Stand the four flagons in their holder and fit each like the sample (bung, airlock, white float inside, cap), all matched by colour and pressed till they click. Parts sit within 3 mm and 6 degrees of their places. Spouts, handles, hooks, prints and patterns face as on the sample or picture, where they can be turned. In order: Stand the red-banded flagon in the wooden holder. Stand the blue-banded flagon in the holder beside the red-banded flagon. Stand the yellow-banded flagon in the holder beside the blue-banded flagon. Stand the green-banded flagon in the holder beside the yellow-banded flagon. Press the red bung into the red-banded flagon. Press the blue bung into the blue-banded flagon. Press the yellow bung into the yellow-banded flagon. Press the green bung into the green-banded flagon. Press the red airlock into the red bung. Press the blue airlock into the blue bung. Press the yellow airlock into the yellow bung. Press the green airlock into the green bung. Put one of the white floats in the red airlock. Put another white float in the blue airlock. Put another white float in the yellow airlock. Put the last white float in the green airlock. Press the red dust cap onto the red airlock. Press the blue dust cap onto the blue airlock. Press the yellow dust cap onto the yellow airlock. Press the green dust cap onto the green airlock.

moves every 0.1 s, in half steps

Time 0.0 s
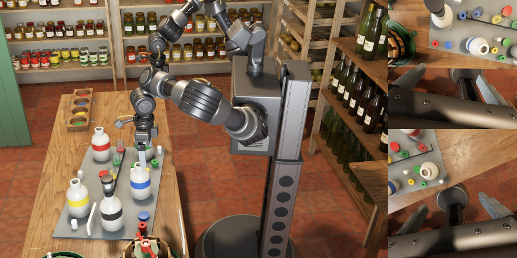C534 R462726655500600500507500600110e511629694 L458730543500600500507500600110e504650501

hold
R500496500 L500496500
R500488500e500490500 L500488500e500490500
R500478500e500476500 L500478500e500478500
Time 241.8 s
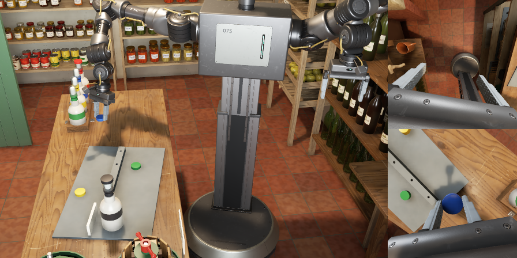C534 R394758652487597479416500555041e403653712 L622678555500600500401500515110e668598596

R448470602501506502500e557470583
R450472602500504500500e556470571
R450472602500504500500e555470562
R450470600500504500500
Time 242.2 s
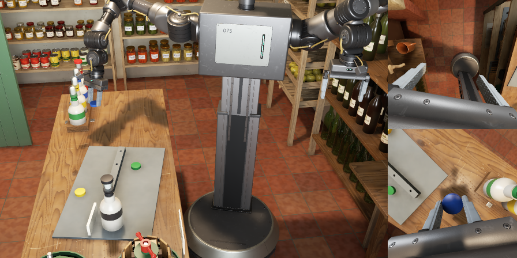C534 R384752673486597480418500557041e415646728 L622679555500600500401500515110e668598596

R450470600500506500500
R448470600
R448470600500504500500
R451466597500504500500
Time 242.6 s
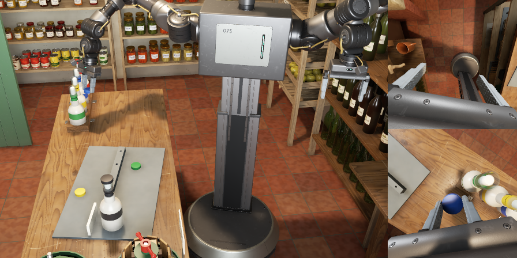C534 R373746693486597480420501560041e423640735 L622678555500600500401500515110e668598596

R452460595501504502500
R451460597503504501500
R451464597502504499500
R450468600500504500500
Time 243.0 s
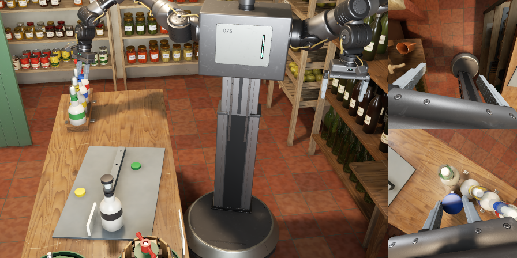C534 R363738713485597481421500562041e426636736 L622678555500600500401500515110e668598596

R450470600500504500500
R450476600500504500500
R452486599
R455498590501502502500
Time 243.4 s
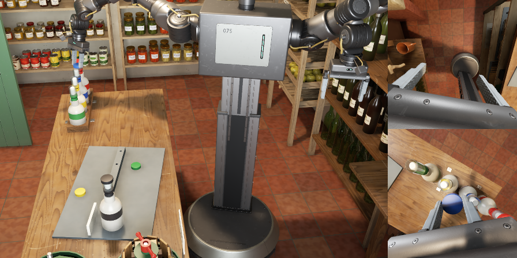C534 R354734732485597480422501563041e423637733 L622678555500600500401500515110e668598596

R461510575
R471516555503502501500
R480518536
R491512518
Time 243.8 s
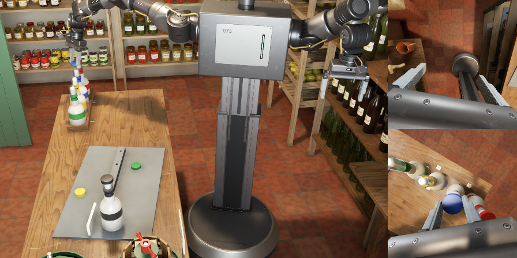C534 R348737744484597481423500564041e417645729 L621678555500600500401500515110e668598596

hold
R501500502
hold
R500500500
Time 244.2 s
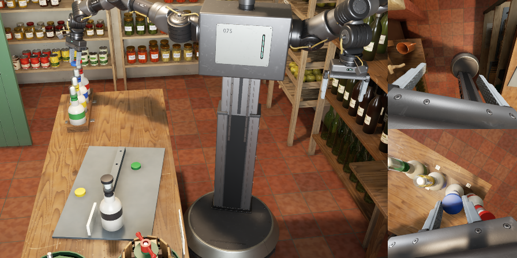C534 R348737745484597481423500564041e416646729 L622678555500600500401500515110e668598596

R500508500
R501524502
R501532502
R500526500
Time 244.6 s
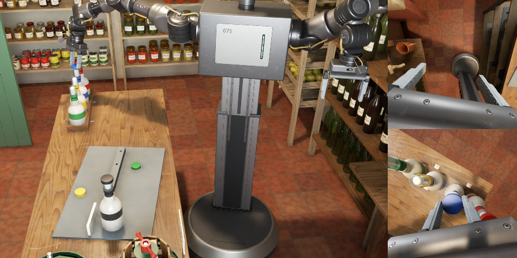C534 R348742745484597481423500564041e416649729 L622678555500600500401500515110e668598596

R500518500
R500514500
R500510500
hold
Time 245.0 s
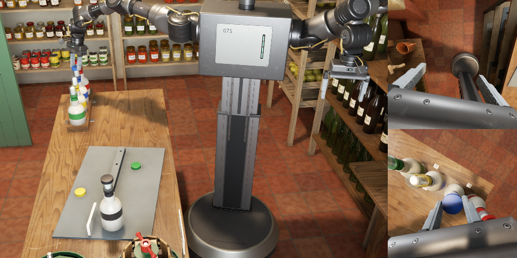C534 R348744745484597481423500564041e415652729 L622679554500600500401500515110e668598596

hold
hold
R501502497
R501500497
hold
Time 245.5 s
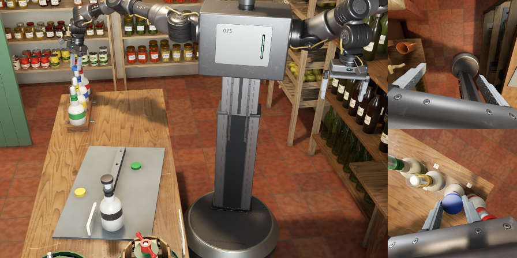C534 R348744745484597481423500564041e415651729 L622679555500600500401500515110e668598596

R503498501
hold
R501500502
R500502500
